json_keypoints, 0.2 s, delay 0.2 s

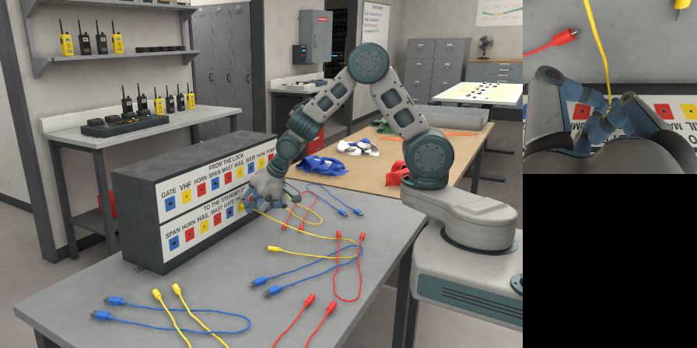R 668 21 72, 50 0 -86, 61 71 35, 19, tips 0 -25 127, -23 0 99, 0 13 155, -13 0 154. Base. Camera -9 963 571, 54 -78 -31, -83 -56 -2
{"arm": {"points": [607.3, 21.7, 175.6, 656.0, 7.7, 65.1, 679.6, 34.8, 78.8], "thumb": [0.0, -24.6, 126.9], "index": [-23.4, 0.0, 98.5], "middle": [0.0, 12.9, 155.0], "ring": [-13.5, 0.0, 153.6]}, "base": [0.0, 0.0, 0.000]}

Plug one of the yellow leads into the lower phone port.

{"arm": {"points": [605.8, 22.4, 176.1, 651.5, 4.9, 63.9, 681.3, 39.3, 81.2], "thumb": [0.0, -24.7, 127.0], "index": [-23.4, 0.0, 98.4], "middle": [0.0, 23.0, 154.0], "ring": [-23.5, 0.0, 152.6]}, "base": [-0.3, 0.0, 0.000]}
